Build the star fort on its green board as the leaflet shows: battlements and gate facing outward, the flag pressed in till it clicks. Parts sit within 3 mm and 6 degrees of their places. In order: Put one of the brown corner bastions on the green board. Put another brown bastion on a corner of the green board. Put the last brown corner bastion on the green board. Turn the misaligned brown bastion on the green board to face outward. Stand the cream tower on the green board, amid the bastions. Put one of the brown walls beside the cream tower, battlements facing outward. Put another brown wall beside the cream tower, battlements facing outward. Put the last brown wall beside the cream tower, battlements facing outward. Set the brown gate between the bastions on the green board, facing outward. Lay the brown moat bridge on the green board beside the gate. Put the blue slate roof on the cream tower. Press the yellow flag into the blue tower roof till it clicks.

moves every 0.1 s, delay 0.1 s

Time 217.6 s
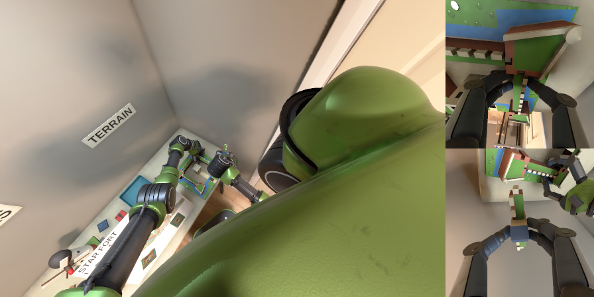C560 R500686346480571567406466508019t500482645i512518646m488517646e563649257 L462723358521596482553504585021t500520645i512482646m488481646e445629276

R500497498 L500498498t500502500i500498500
R500487498503500502500 L500494498
R500474498508500503500 L500489498t500502501
R501457497514500507500 L500482498t500501501
R501445497519500509500 L500476498i500499501
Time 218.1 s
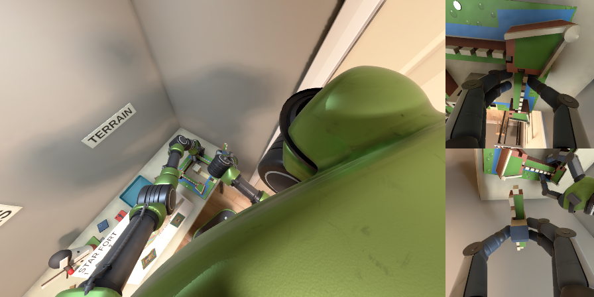C561 R500681346478568570407463507019t500482645i512518646m488517646e566648257 L462721358521596482553504585025t500522645i512480646m488480646e445631273

R501444497519500510500 L500471498
R501451498516500508500 L500466498
R500468498510500505500 L500454499
R499483499 L499440499t500504500i500496500m500495501
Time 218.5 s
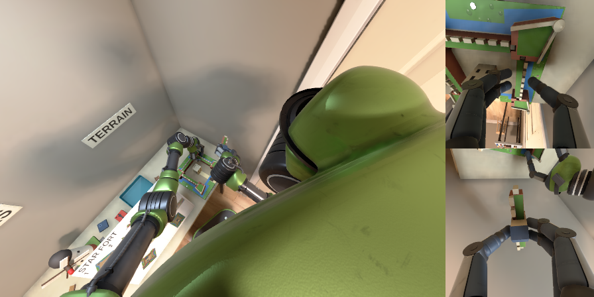C560 R501666346473552581411454499019t500482645i512518646m488517646e572645256 L462713358521596482553504585026t500522646i512479647m488480646e445635270

L494432493t500512500i500488500m500487501
L489431486500501501500t500515500i500485500m500484500
L482440476503503505500
L477449470507506509500
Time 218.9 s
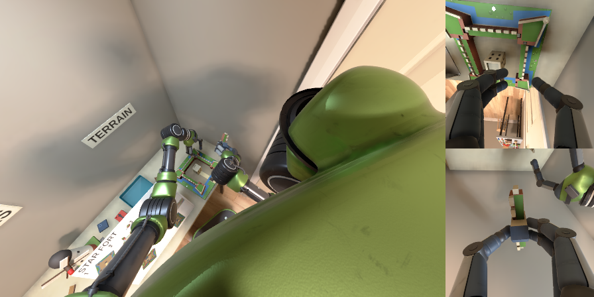C561 R500661346472548583412453497019t500482645i512518646m488517646e573644257 L461693356521596483553504585044t500532646i512470647m488470647e445638264

L473459464511509514500
L470464461514512518500
L469468458517514520500t500501500
L467470456519515521500
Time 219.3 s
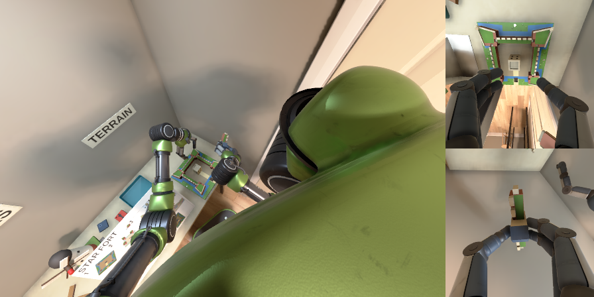C560 R500661346472548583412453497019t500482645i512518646m488517646e573644257 L451676345504600495561502579057t500537646i512464647m488463646e445647250

L464471453522516522500
L461471449523516521500
R500499498 L458470447520514518500
L456469445516511514500
